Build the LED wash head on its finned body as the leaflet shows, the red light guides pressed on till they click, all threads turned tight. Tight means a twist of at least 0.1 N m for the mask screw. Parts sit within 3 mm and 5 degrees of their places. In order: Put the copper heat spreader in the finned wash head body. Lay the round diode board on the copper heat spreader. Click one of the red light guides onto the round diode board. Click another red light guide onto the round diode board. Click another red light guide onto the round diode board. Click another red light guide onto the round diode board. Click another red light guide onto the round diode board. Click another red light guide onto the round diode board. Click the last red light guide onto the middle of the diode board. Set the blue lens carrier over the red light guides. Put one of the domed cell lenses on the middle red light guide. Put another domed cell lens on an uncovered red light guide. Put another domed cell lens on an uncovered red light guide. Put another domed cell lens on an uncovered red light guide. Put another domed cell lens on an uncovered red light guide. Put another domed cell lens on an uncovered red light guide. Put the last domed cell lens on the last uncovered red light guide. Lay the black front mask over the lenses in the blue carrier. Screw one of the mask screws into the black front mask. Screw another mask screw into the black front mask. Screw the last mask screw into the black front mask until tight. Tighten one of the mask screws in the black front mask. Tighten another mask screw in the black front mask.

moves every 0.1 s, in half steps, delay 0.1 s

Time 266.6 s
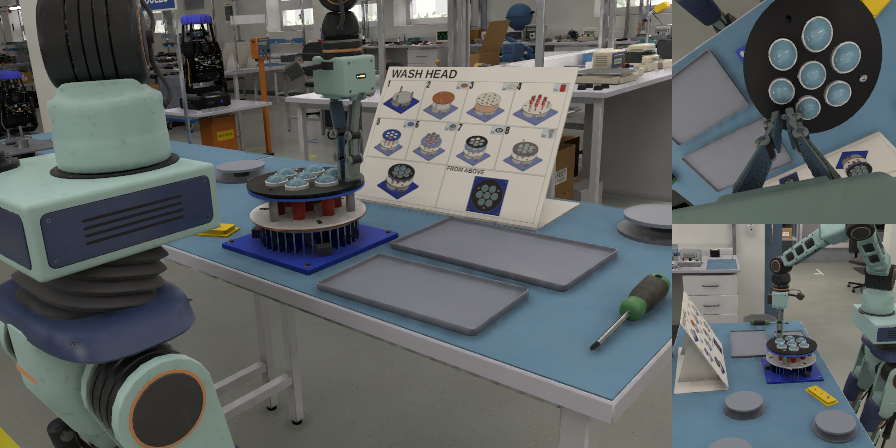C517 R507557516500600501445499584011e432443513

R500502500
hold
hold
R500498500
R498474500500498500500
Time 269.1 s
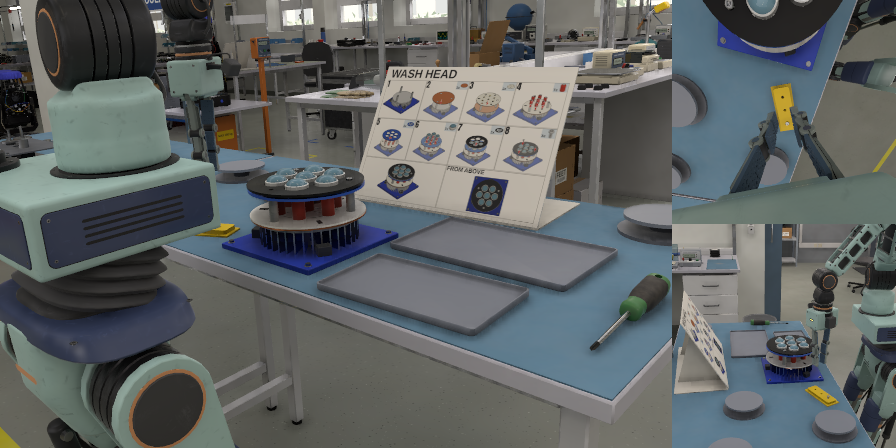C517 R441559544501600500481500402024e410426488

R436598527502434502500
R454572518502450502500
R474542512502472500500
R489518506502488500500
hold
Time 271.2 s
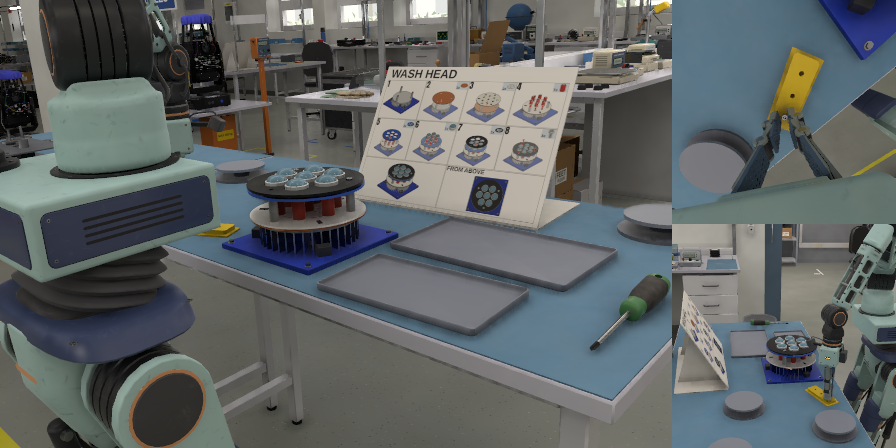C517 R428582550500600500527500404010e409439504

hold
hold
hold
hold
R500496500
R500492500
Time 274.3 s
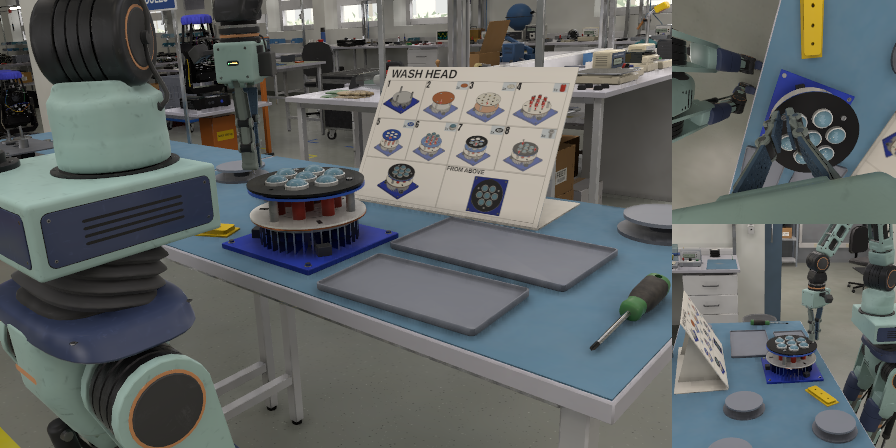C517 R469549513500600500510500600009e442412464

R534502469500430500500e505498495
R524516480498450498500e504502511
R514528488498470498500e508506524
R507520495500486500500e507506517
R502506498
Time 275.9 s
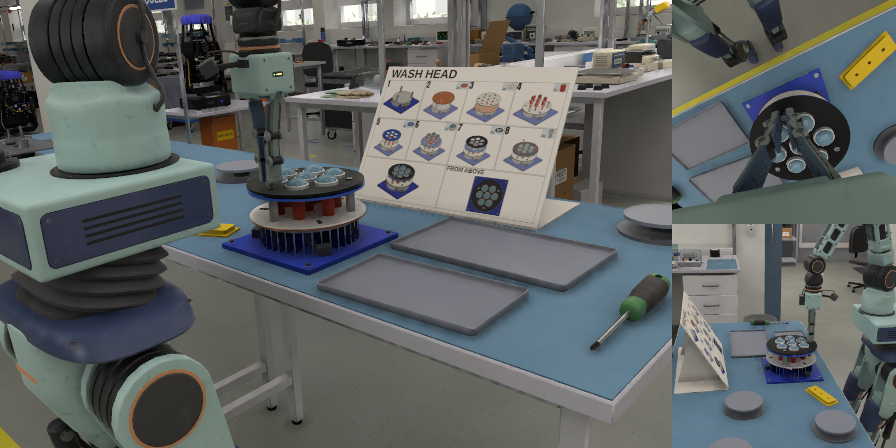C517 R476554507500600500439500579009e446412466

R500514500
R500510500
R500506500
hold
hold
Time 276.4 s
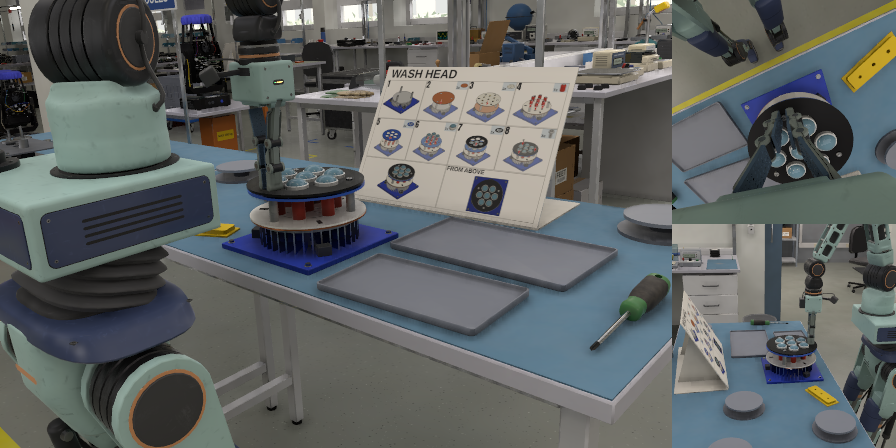C517 R476557507500600500439500579009e447413468

R500502502500526500500
R500502502500556500500
R500502502500580500500
R500502502500592500500
R500502502500586500500
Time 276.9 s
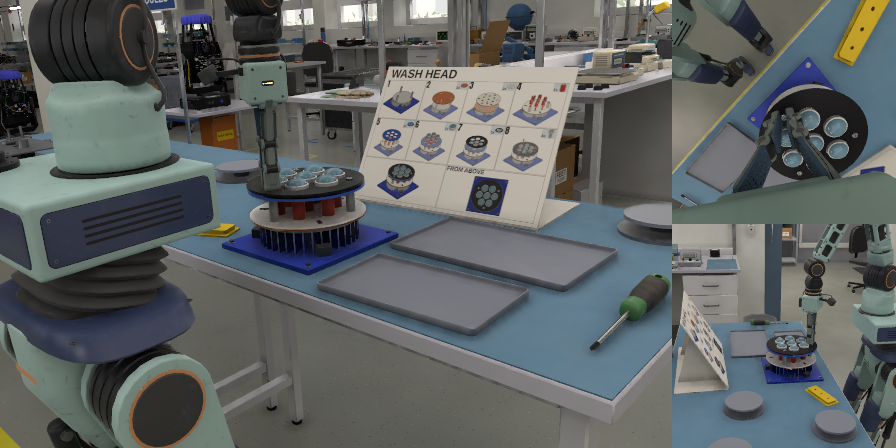C517 R476557507500600500480500598009e446413469

R500502502500568500500e486502510
R500498502500540500500
R500494502
hold
hold
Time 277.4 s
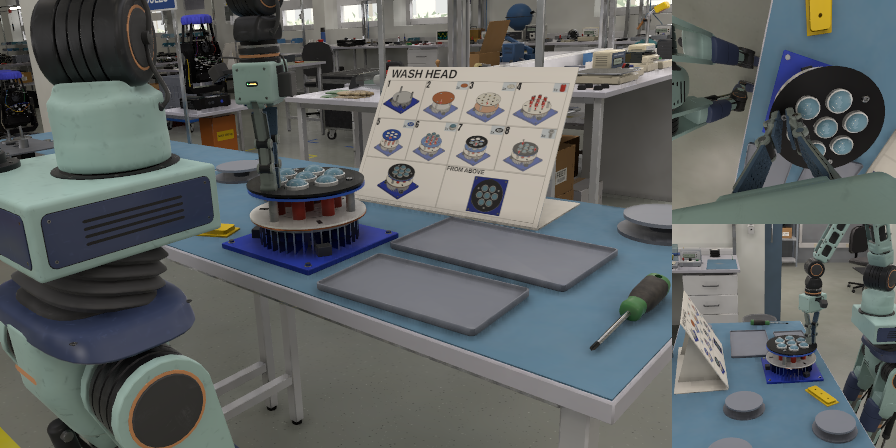C517 R476557507500600500521500598009e444414470

hold
R500496502500530500500
R500500502500564500500
R500500502500588500500
R500500502500606500500
R500500502500614500500
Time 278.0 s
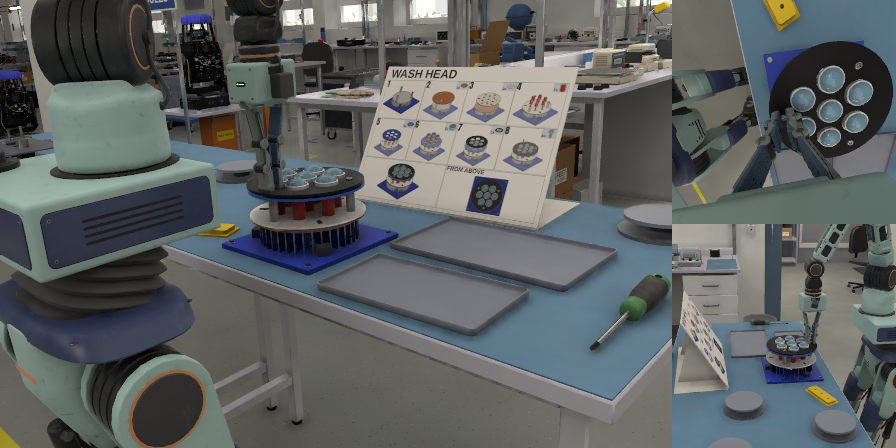C517 R476557507500600500567500574009e443414471

R500500502500612498500e477504514
R500500502500614500500
R500500502500614500500
R500500502500616500500
R500500502500614500500e470508519
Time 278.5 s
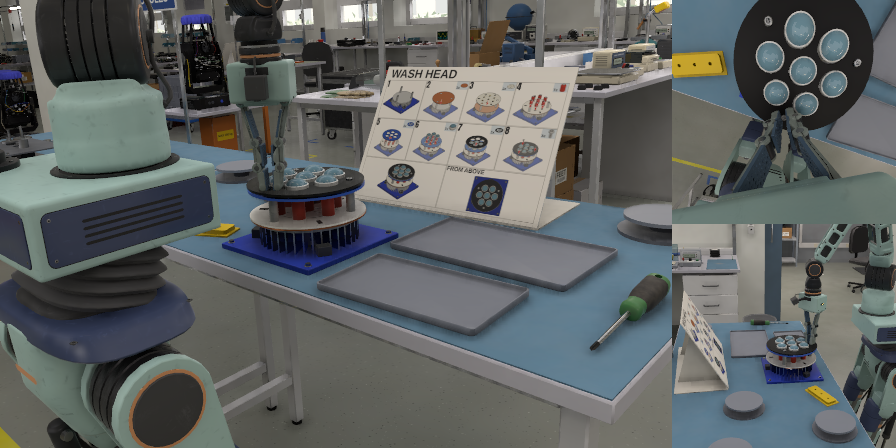C517 R476557507500600500597500476009e438415475

R500500502500614500500
R500500502500614500500
R498500502500614500500
R498500500500616500500e459516527
R498500500500614500500
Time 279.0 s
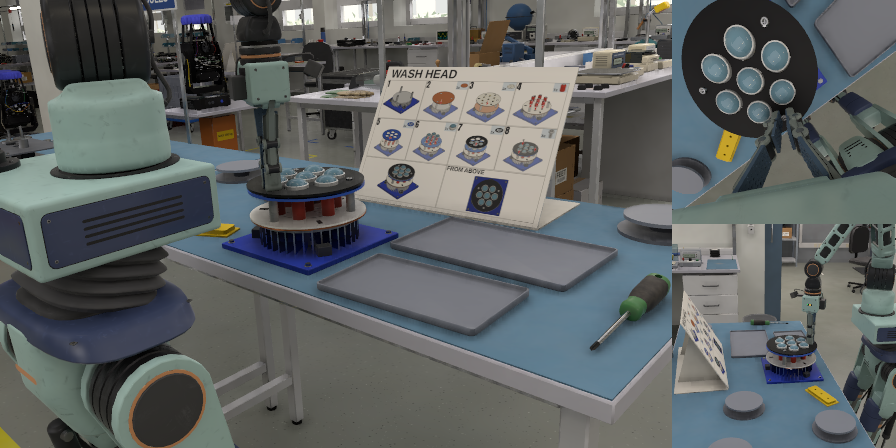C517 R476557507499600500524501403009e430417480

R498500500498614500500
R498500500498614500500
R498500500500614500500
R498500500500614500500e444538541
R498500502498612500500
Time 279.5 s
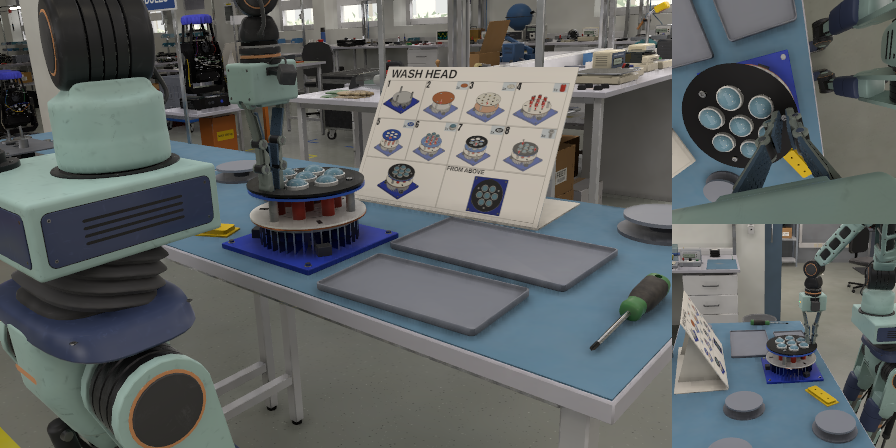C517 R476557507499600501425500433009e418423488

R498500502498614500500
R498500502500614500500
R498500502500614500500
R498500502500612500500
R498500502500596500500
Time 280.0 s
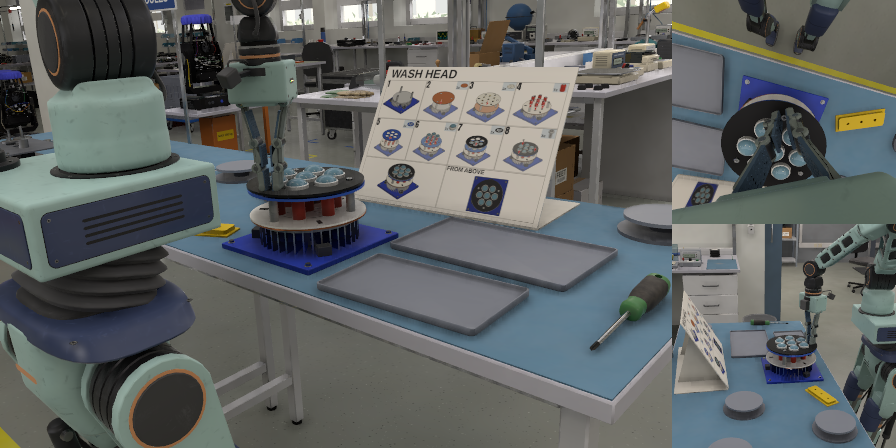C517 R476557507499600500406499535009e405436499

R498500502500572500500e474538522
R498500502500542500500
hold
hold
R498500502500500500510
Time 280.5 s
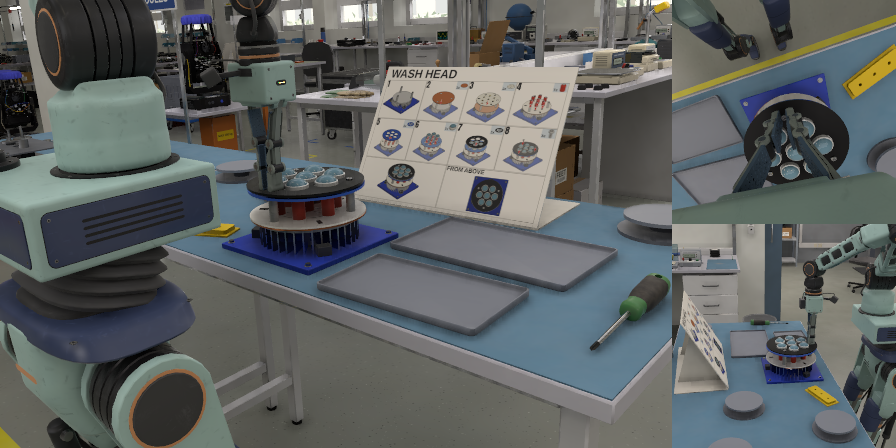C517 R476557507500600500431500573009e400443503

R498500502500500500506
hold
R502502498500498500497
hold
R500496500500494500500
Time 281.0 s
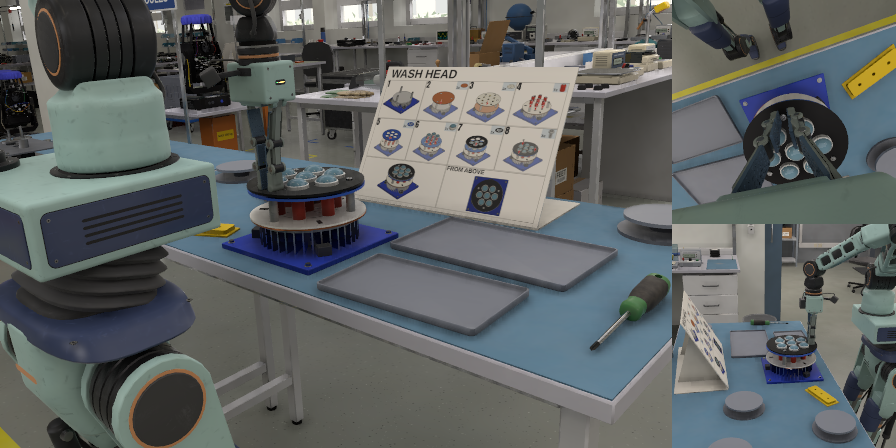C517 R475557507500600500431499573013e399443503

R500490500500486500500
R500490500500464500500
R500494500500438500500
R500500500500412500503
R500500500500396500500
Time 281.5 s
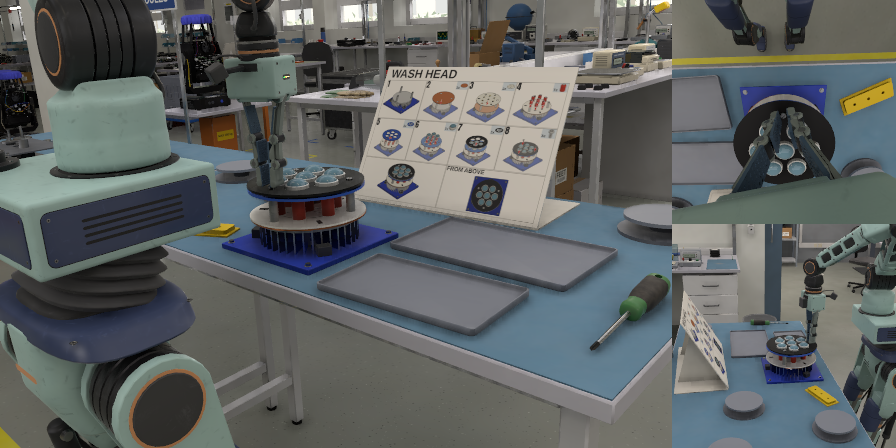C517 R475555507500600500410499543013e401439500

R500500498498388500500
R500500500500386500500
R500500500500384500503
R500498500500384500500e545462463
R500498500500386500500
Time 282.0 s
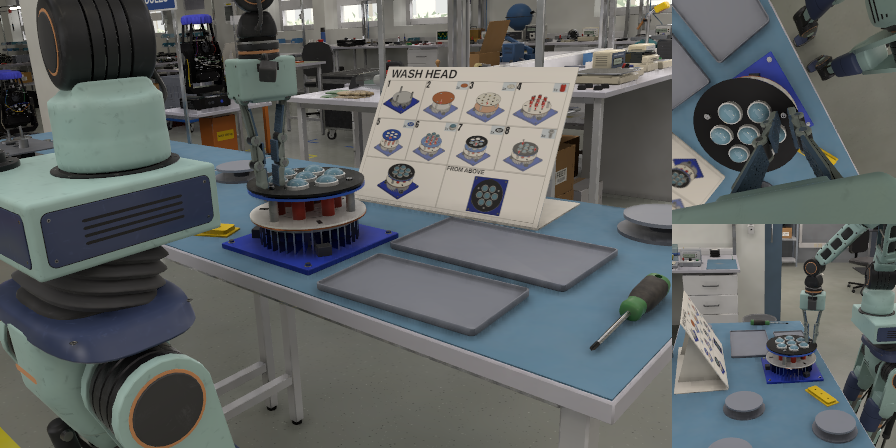C517 R476555507500600500419500441016e413426490

R500500500500388500500
R500500500500388500500
R500500500500388500500
R500500500500388500500e537484474
R502500500500386500500
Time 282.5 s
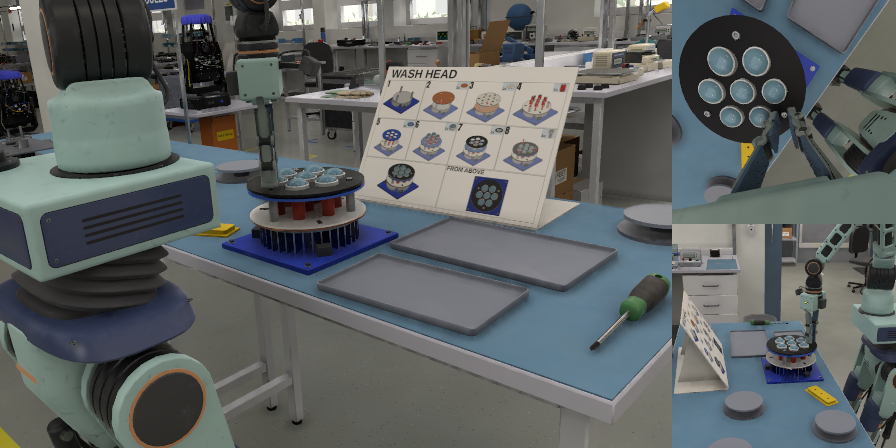C517 R476555507500600501514501401016e427417480

R500500500498388500500
R500500500500388500500
R500500500500388500500
R500500500500388500500e521496485
R500500500500388500500
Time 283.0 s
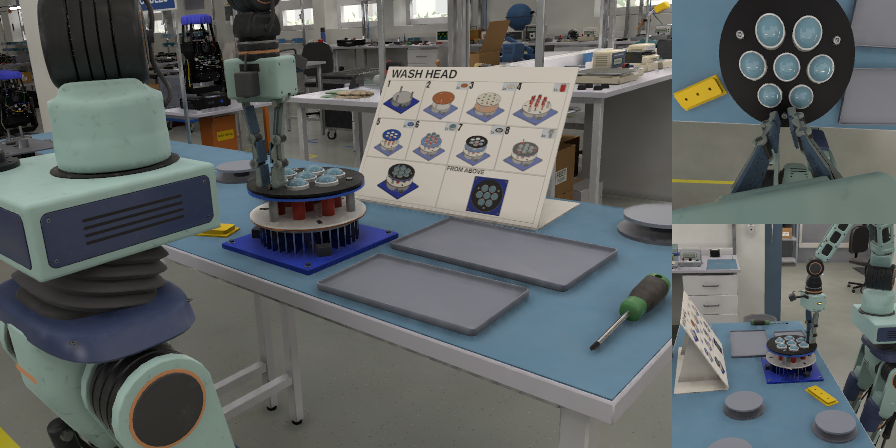C517 R476555507500600501594500466016e436414474

R500500500498388500500
R500498500498388500500
R500500500500388502500
R500500500500388502500
R500500500500392500500e507498493
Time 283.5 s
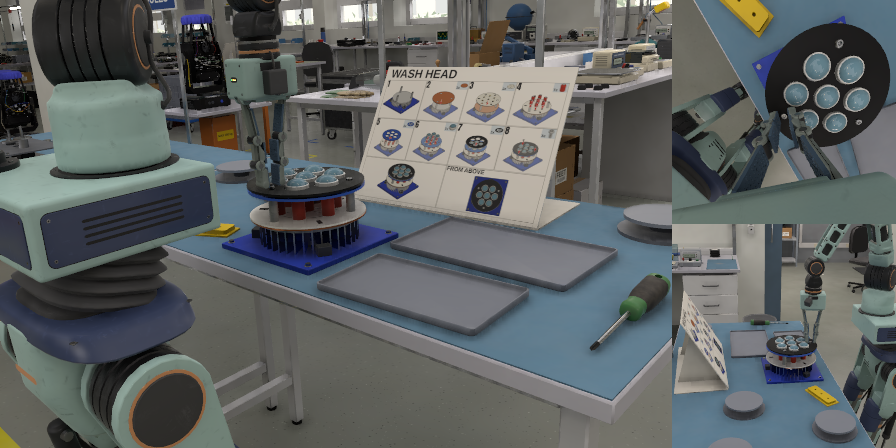C517 R476555507500600500574500567016e441413470

R500500500500404500500
R498500500500422500500
R500502500500448500500
R500504500500470500500
R500506500500486500500
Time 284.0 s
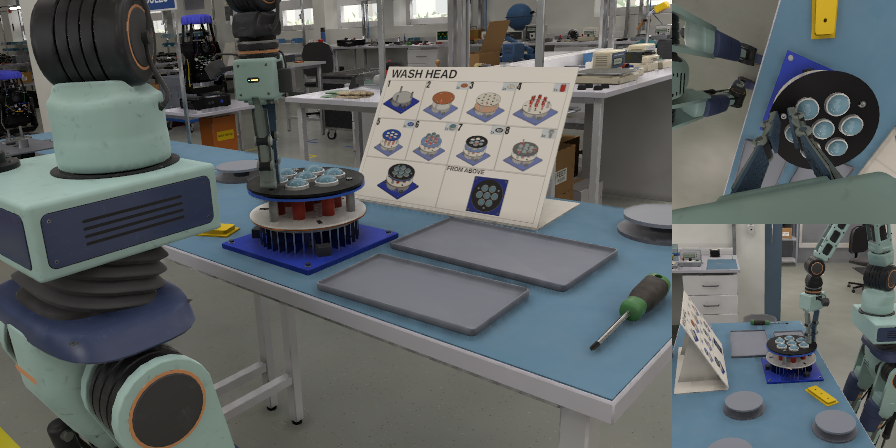C517 R476555507500600500511500599016e444413469

R500508498
R498506498
hold
hold
hold
R500500500500500500484
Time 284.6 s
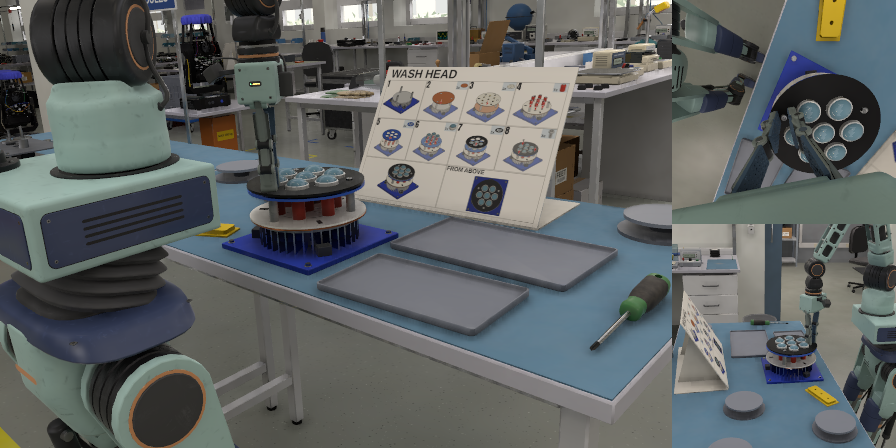C517 R476557507500600500507500600016e444414470

hold
hold
hold
hold
hold
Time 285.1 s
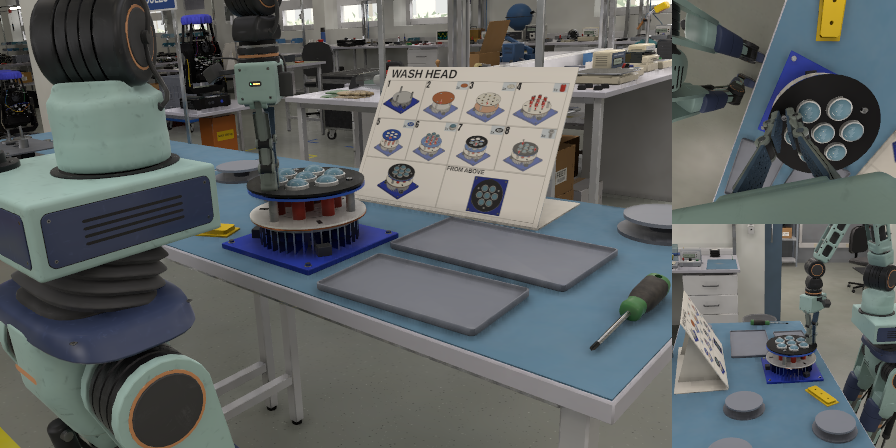C517 R476557507500600500507500600010e444414470

R502500500500516500500
R502500500500542500500
R502500500500570500500
R502500500500592500500
R502500500500604500500e481502513
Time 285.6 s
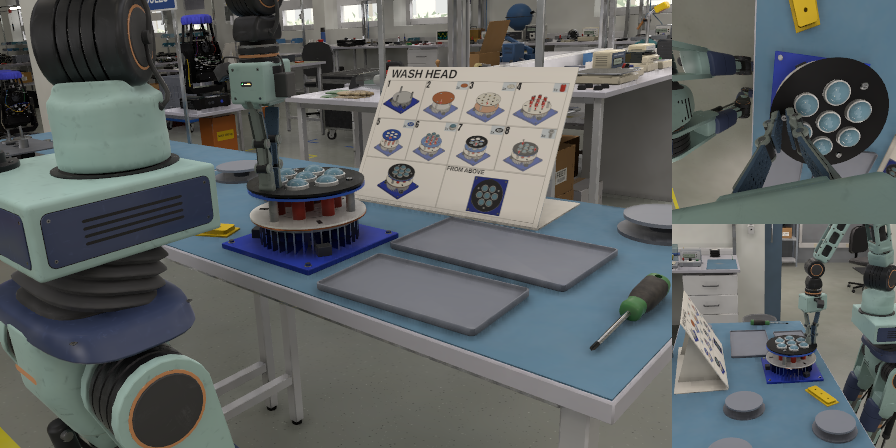C517 R476557507500600500545500589009e444414471

R500500500500608500500
R500500500500608498500
R500500500500606498500
R500500498500608500500e477506516
R500500498500608500500
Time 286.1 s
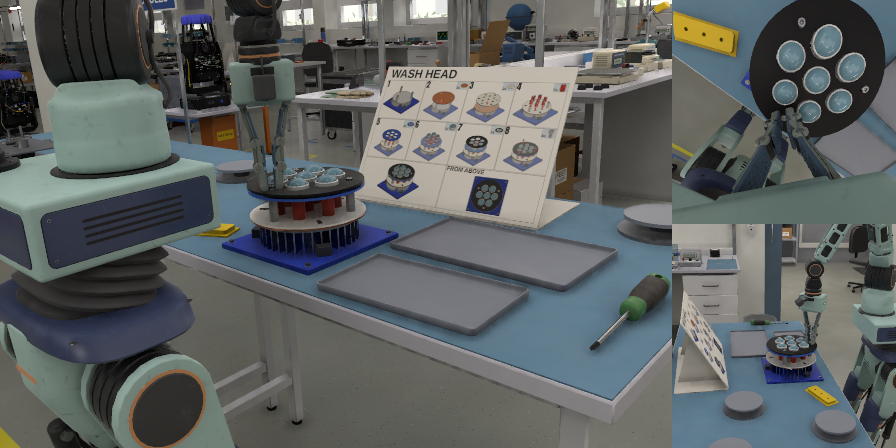C517 R476557507500600500600500507009e439414473

R498500498500606500500
R498500498500606500500
R498500500498606500500
R496500499500608500500e465514526
R496500499500608500500
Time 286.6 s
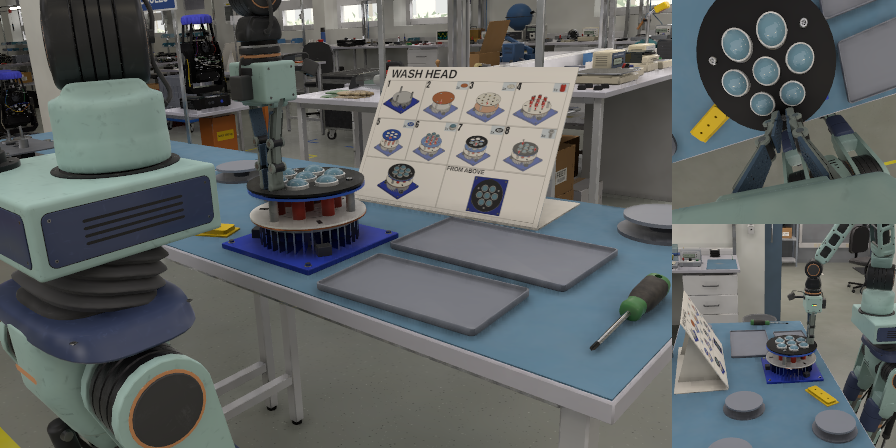C517 R476557507500600500559500419009e432416478

R496502499500608500500
R496502499500608500500e456522531
R496502501500608502500
R496502501500606502500
R496502501500608500500e451534536
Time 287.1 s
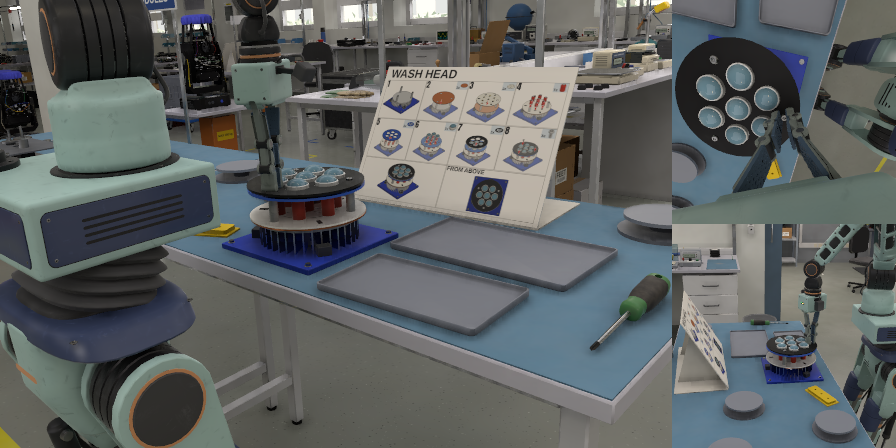C517 R476557507500600500460500408009e421422486

R496502501500606500500
R495502503500606500500
R497502504500606500500e453546536
R497502504500608500500
R497502504500606500500
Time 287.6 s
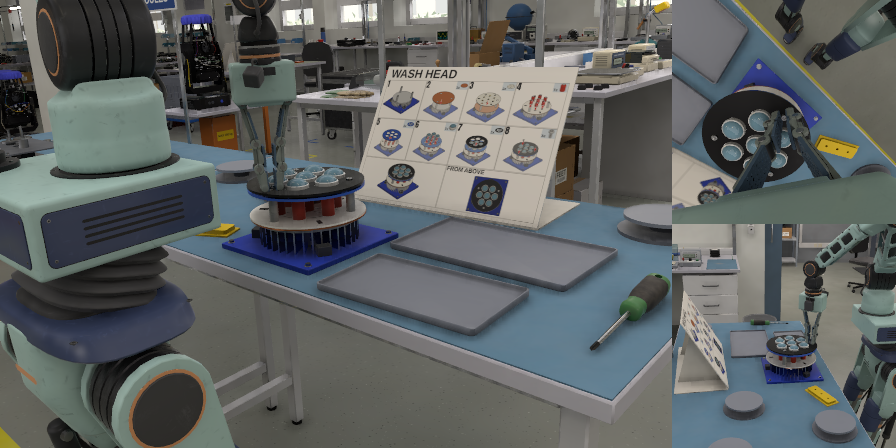C517 R476557507500600500401500487009e408432496

R499502504500606500500
R499502504500600500500e466548531
R499502504500584500500
R499502504500556500500
R500502502500524500500
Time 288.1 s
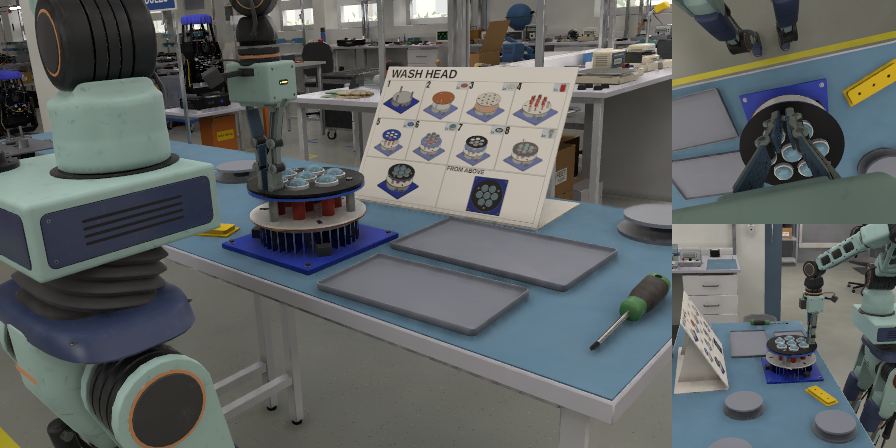C517 R475557507499600500427499568009e400443503

R502502502500506500500
hold
hold
R502502502500498500510
R500502502500498500505
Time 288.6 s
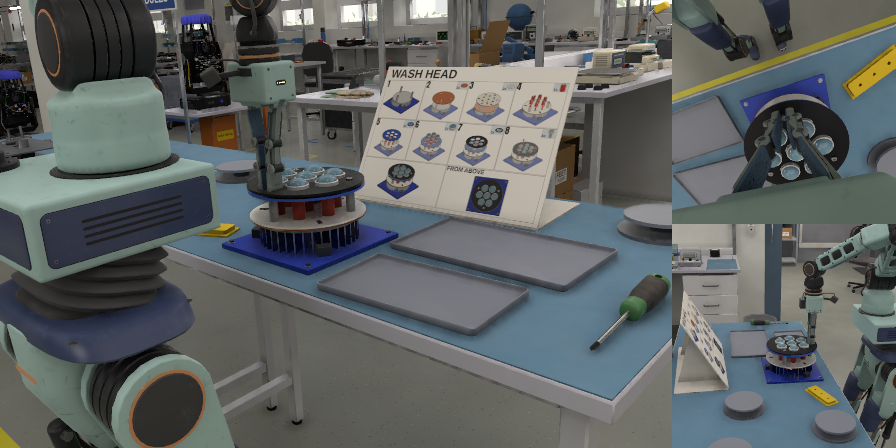C517 R475557507499600500431499573010e399445504

hold
hold
R502498500500496500500
R502492500500492500500
R500490500500476500500
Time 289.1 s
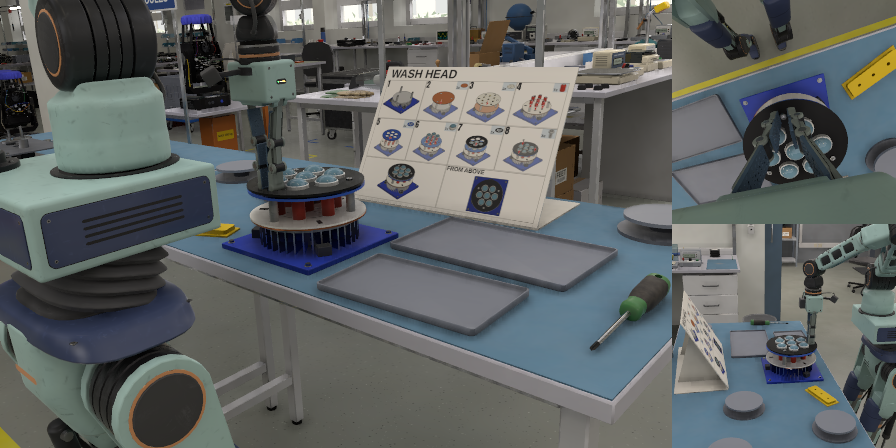C517 R476556507500600500430499571015e399444504

R498494500500452500500
R500500500500426500500
R500500498498402500500
R500500498500392500500e531458471
R500500500500388500500
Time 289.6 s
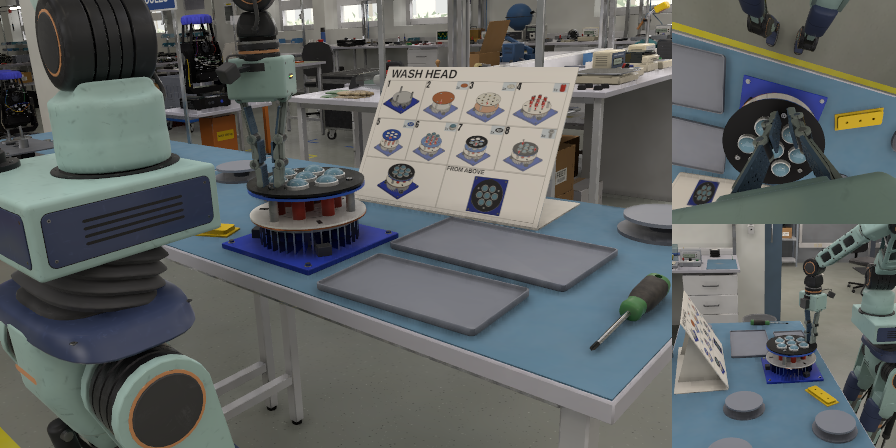C517 R476555507500600500401500513015e403436498

R500500500500388500500
R500500500500386500500
R500500500500386500500
R500498500500388500500
R500498500500388500500e544470467
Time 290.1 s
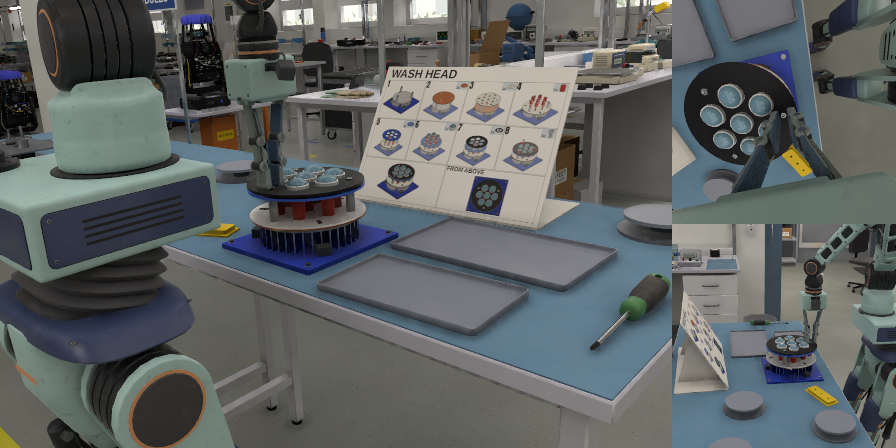C517 R476555507500600500441500419015e416424488

R500500500500386500500
R500500500498388500500
R500500500500386500500
R500500502500388502500
R500500500500390500500e530490479
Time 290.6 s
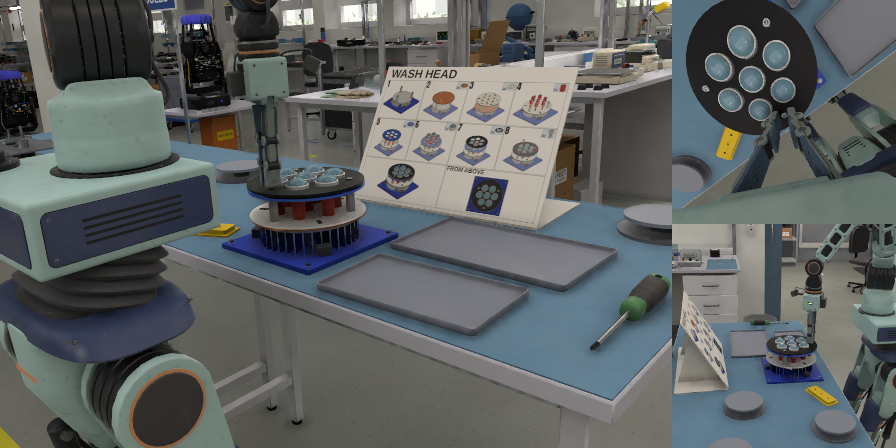C517 R476555507500600500546500411015e429417479

R500500500500390500500
R498500500500388500500
R502500500500386500500
R500500500500386500500
R500500500500386500500e516496489
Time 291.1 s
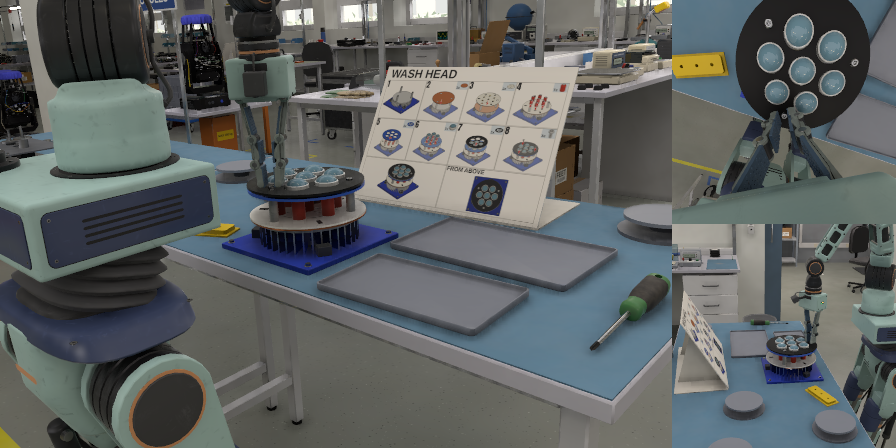C517 R476555507500600500600500498015e437414473

R500500500500390500500
R500500500498386500500
R500500500500388500500
R500500500500398500500
R500500498500414500500
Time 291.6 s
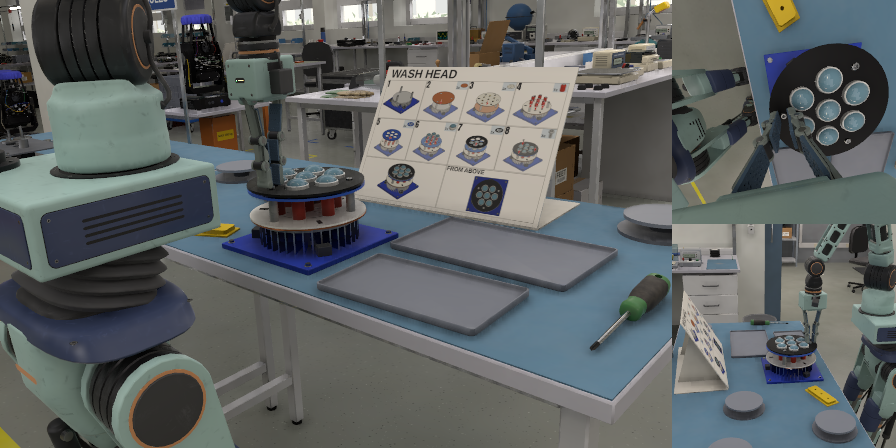C517 R476555507500600500550500587015e442413470

R500500500500436500500
R498502500500460500500
R498506500500478500500
R500510498e498504514
R500510498
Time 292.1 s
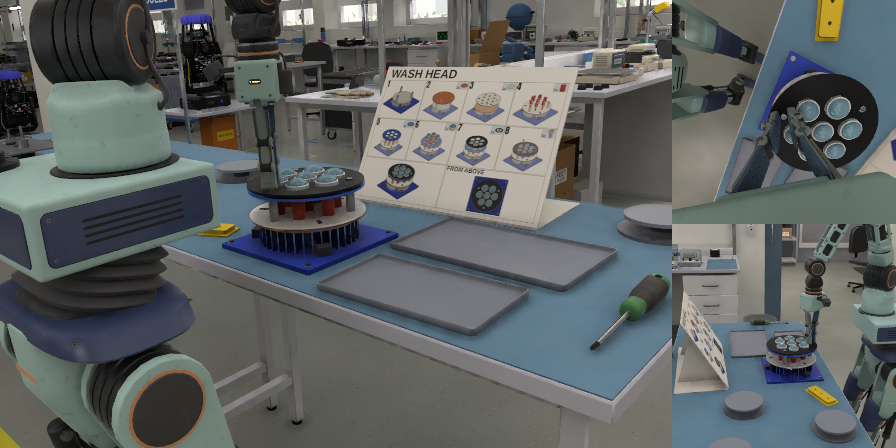C517 R476556507500600500507500600015e444413469

hold
hold
R500502500500500500493
R500502500500500500493
R500502502500500500487
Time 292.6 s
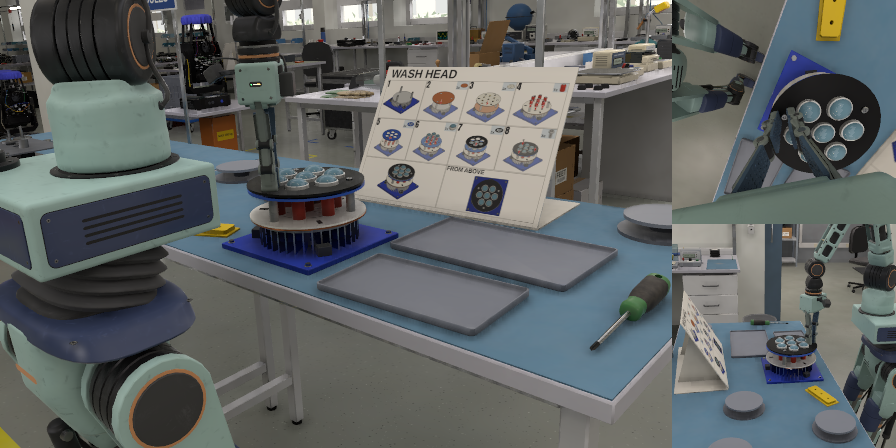C517 R476557507500600500507500600011e444414470

R500502500
hold
hold
R500502500500516500500
R500502500500544500500
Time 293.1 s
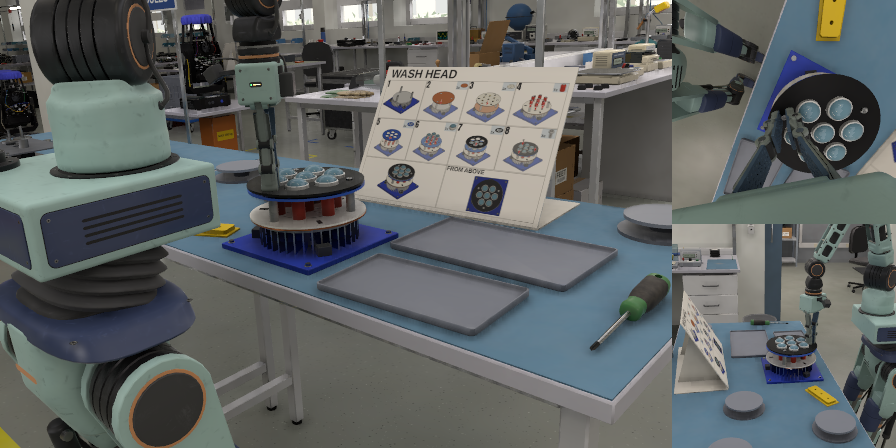C517 R476557507500600500508500600009e444414470

R500502502500572500500
R500502502500594500500
R500502500500606500500
R500502500500610500500e479504515
R500502500500608500500
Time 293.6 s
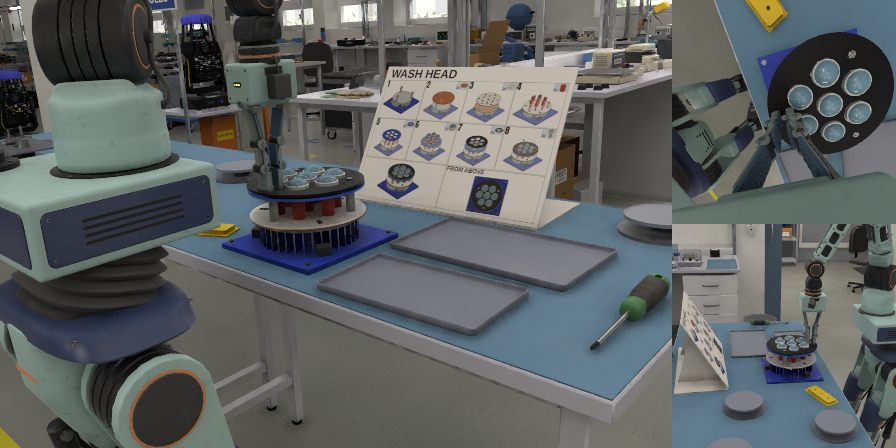C517 R476557507500600500576500565009e442414472

R500502500500610500500
R500502500500610500500
R498502500498608500500e472508519
R498502500500610500500
R498502500500610500500
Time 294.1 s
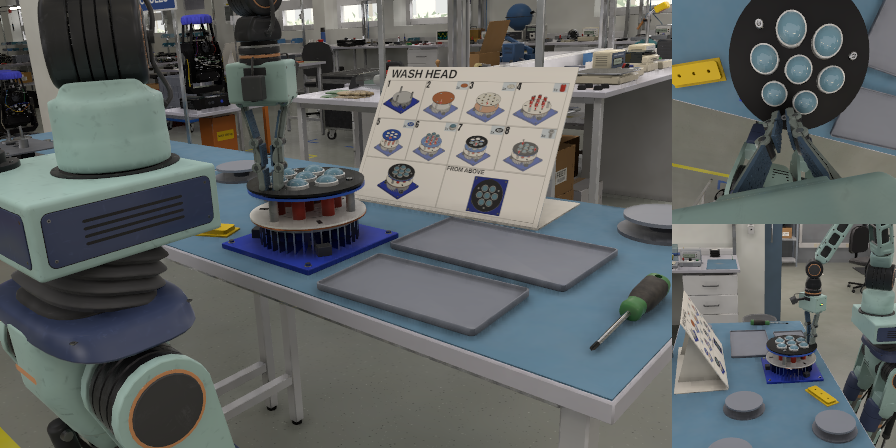C517 R476557507500600500595500468009e436415476

R498502500500610500500e465514528
R498502500500608500500
R498502500500608500500
R498502500500610500500
R498502500498610500500e453528536
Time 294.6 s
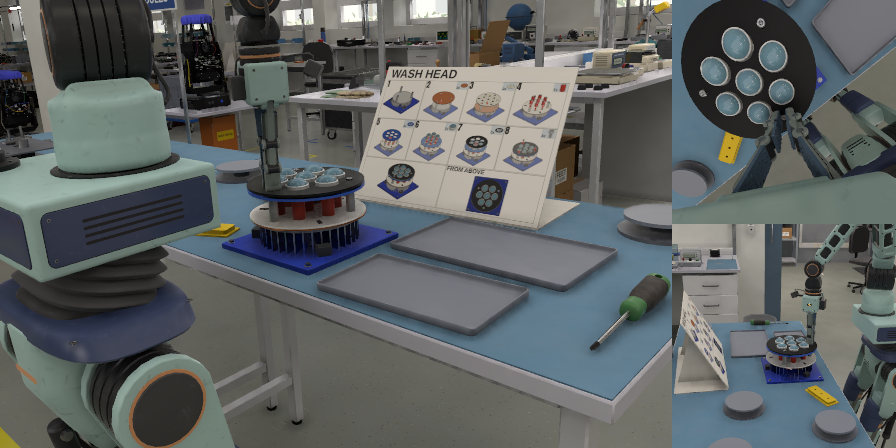C517 R476557507500600501521501402009e427418482

R498502500498608500500
R498504502500610500500e450536540
R498504502500608500500
R498504502500610500500
R498504502500608500500e453544538
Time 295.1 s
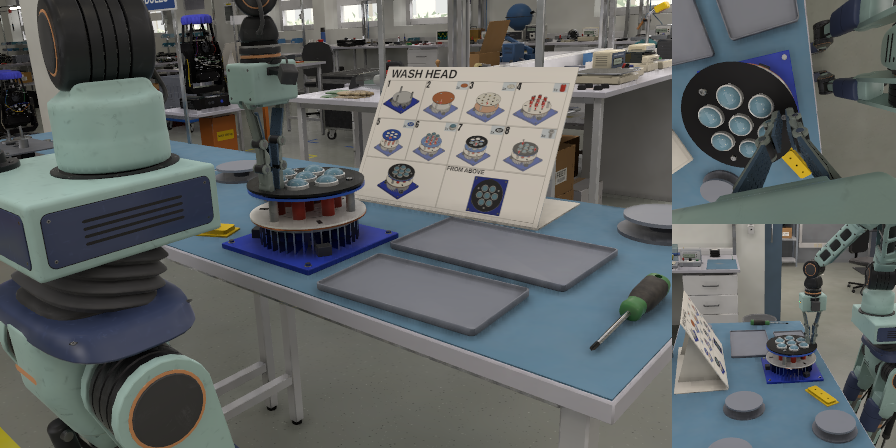C517 R476557507499600500427500431009e414427491

R498504502498608500500
R498504502498610500500
R498504502500608500500
R500504502500608500500
R500504502500598500500e469546529
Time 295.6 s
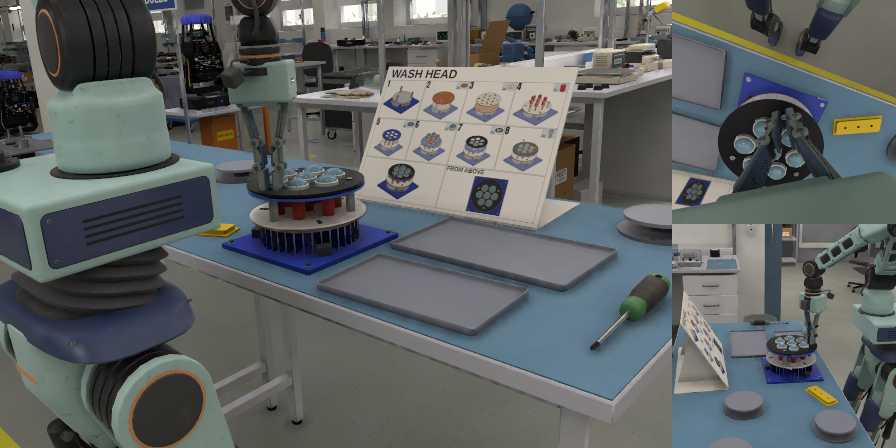C517 R476557507499600500404499526009e403438500

R500504502500584500500
R500504502500558500500
R500504502500526500500
R500504502500508500500
hold
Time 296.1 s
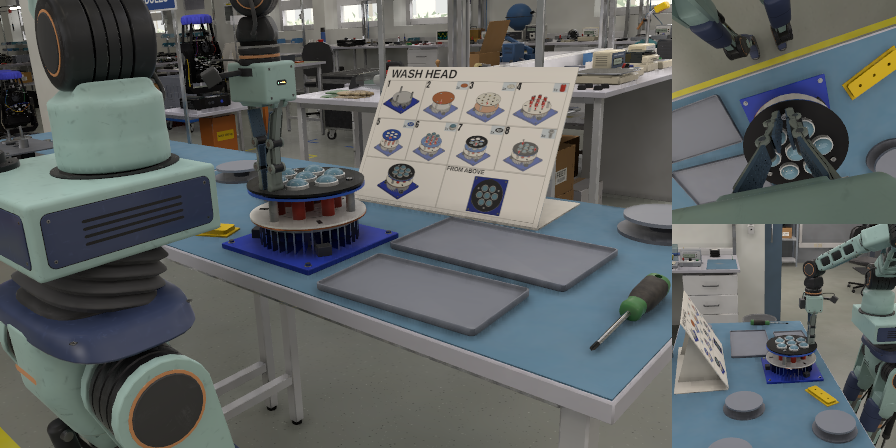C517 R476557507499600500431499572009e398446505

hold
R500504502500500500510
R500504502500500500506
hold
R500504500
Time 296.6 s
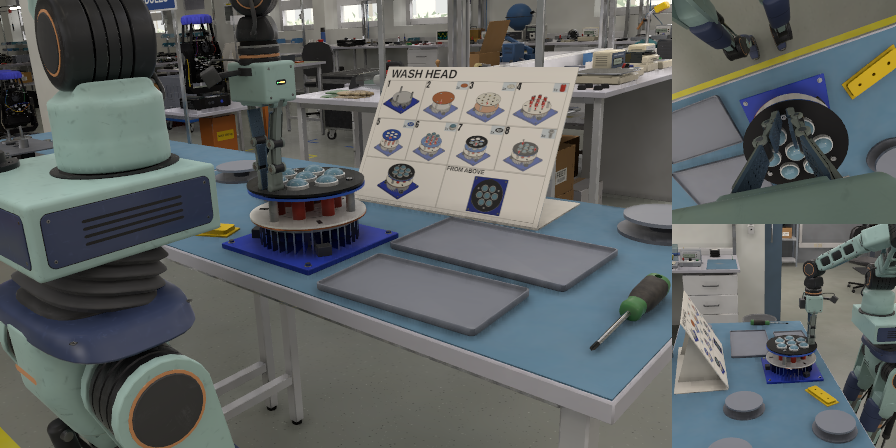C517 R475557507499600500431499572014e398446505

R500500500500498500500
R500494500500494500500
R500490500500476500500
R500492500500450500500
R500496500500424500500
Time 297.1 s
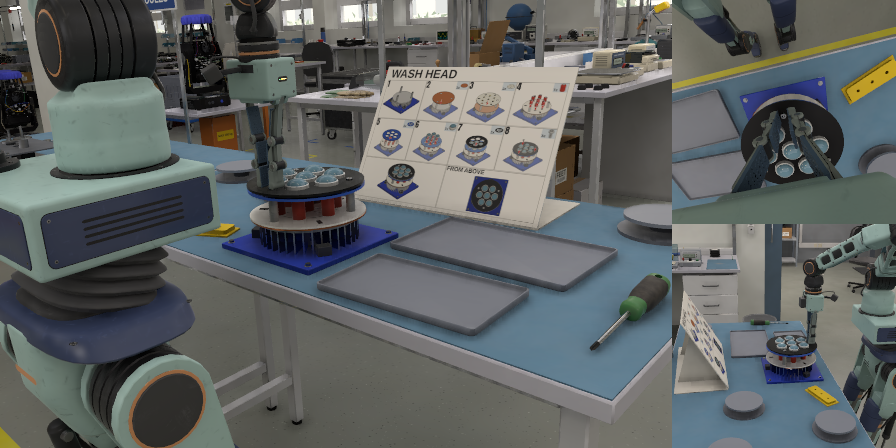C517 R476556507500600500422499562015e398445504

R500500500500404500500e526462478
R500500500500392500500
R500500500500386500500
R500500500500388500500
R500500500500386500500
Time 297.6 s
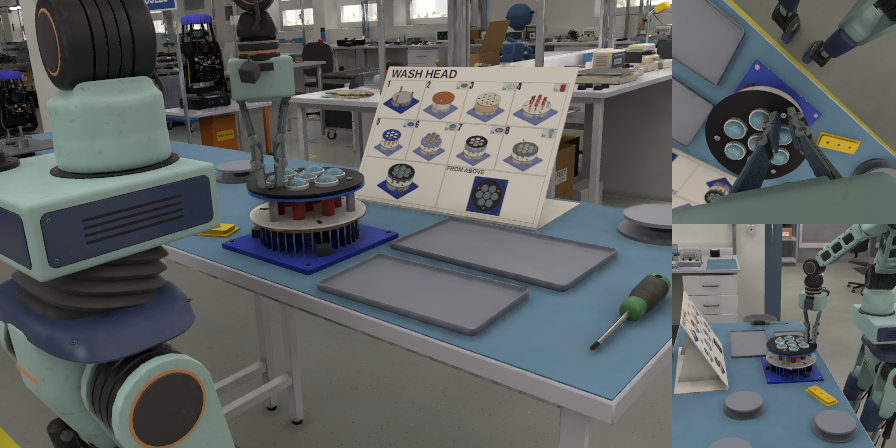C517 R476555507499600500404500471015e406433496

R500500500500386500500
R500500500500386500500e545464465
R500500500500386500500
R500500500498390500500
R500500500500386500500
